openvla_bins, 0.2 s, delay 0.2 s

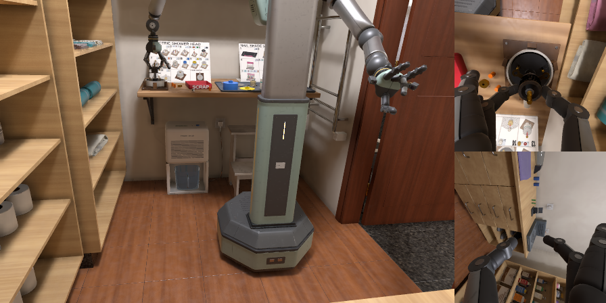R 495 -147 901, -14 62 -77, 14 -76 -63, 44, tips 0 -31 145, 23 102 129, 0 30 147, -23 102 129. L -442 -515 1888, -4 93 36, -99 2 -17, 33, tips 0 26 145, 23 -87 141, 0 -25 146, -23 -89 140. Base. Camera 1220, 4 -93 -37

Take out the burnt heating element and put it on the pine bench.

128 128 128 128 128 128 89 128 128 128 128 128 128 128 128 128 128 128 128 129 110 121 128 128 128 38 128 128 128 128 129 128 128 128 128 128 130 130 128 128 128
